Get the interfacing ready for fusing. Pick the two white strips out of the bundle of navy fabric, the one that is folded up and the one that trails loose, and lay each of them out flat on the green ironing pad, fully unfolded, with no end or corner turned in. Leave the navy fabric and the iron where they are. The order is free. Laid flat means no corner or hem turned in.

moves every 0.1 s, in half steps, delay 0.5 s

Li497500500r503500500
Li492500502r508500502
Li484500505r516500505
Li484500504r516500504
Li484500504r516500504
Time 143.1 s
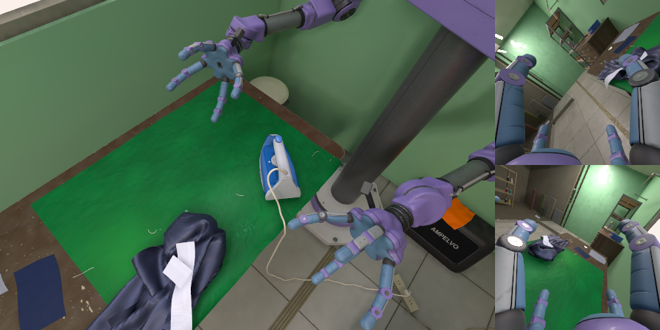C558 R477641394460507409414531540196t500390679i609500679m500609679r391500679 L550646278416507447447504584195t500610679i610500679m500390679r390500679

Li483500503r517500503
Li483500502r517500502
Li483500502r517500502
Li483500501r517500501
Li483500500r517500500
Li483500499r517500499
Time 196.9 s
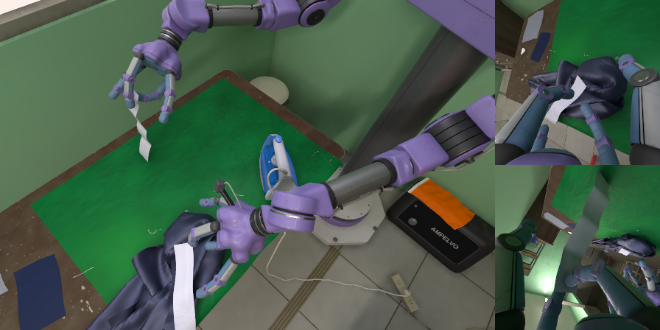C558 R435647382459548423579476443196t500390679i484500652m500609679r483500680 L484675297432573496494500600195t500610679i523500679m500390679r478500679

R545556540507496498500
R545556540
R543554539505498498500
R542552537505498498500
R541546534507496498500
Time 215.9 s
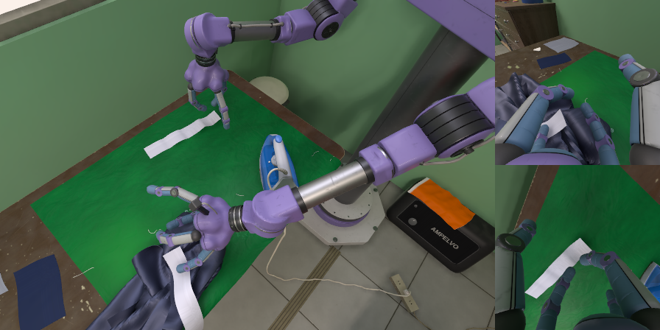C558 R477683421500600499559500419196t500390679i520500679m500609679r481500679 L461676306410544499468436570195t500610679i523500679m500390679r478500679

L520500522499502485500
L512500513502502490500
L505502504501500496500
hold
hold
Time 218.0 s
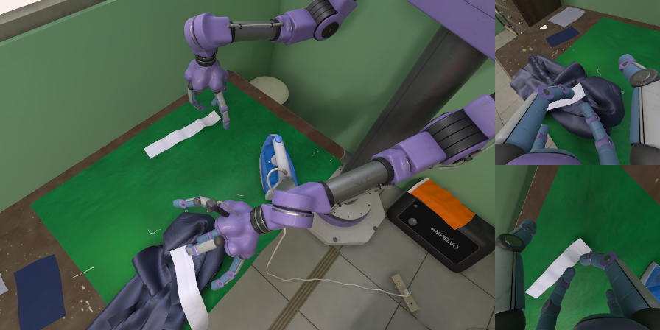C558 R477683421500600499559500419196t500390679i520500679m500609679r481500679 L481676296424564489455459579195t500610679i523500679m500390679r478500679

L498524489
L497514497
L500506500
hold
hold
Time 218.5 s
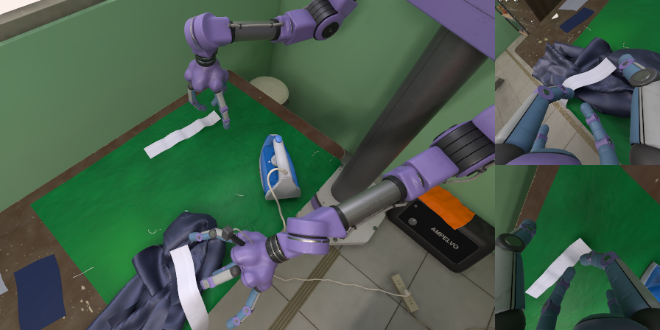C558 R477683421500600499559500419196t500390679i520500679m500609679r481500679 L491685278426564479454476585195t500610679i523500679m500390679r478500679

L491506495499494504500
L483514489499488508500
L477518487500484511500
L475514487500484511500
L476510489499490508500
L478504490
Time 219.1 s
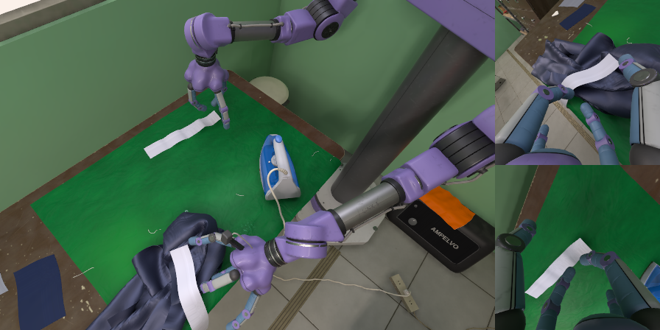C558 R477683421500600499559500419196t500390679i520500679m500609679r481500679 L490687277426564478454476585195t500610679i523500679m500390679r478500679

L482502491499498502500
L482500491
L483500494
L484498492
hold
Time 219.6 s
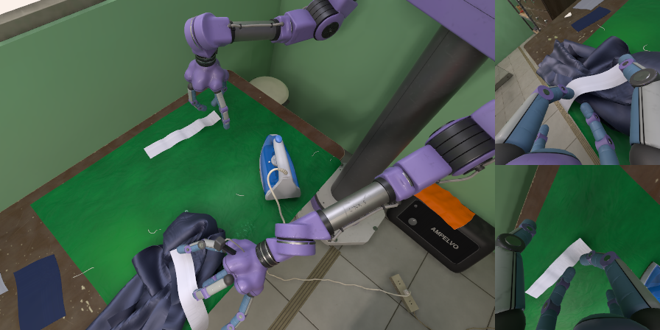C558 R477683421500600499559500419196t500390679i520500679m500609679r481500679 L484691274424558470446472580195t500610679i523500679m500390679r478500679

hold
hold
hold
hold
Li493500500r507500500
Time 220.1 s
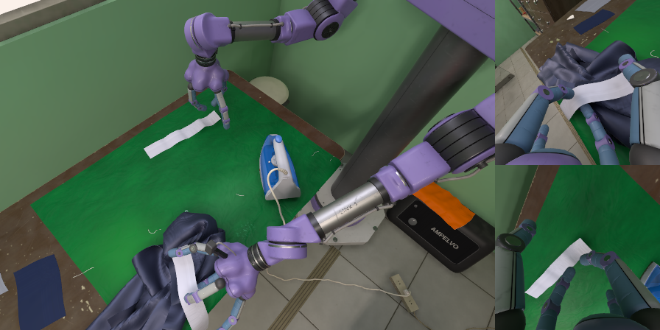C558 R477683421500600499559500419196t500390679i520500679m500609679r481500679 L480691272424557469446472579195t500610679i523500679m500390679r478500679

hold
hold
Li493500499r508500498
Li492500498r509500497
Li491500497r510500497
Li492500497r507500497
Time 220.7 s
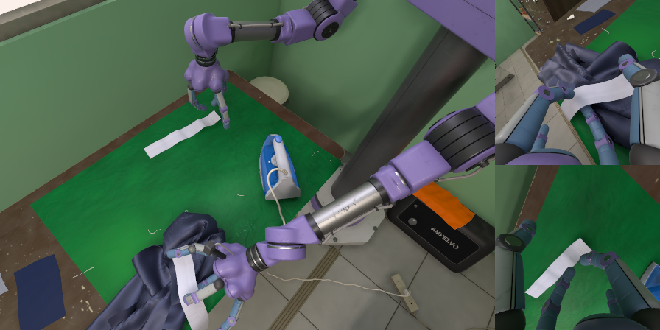C558 R477683421500600499559500419196t500390679i520500679m500609679r481500679 L479691272424557469446472579195t500610679i520500679m500390679r480500680

hold
hold
L502486501501500504500
L504472501500500506500
R500500500 L509460503500500511500r504500498
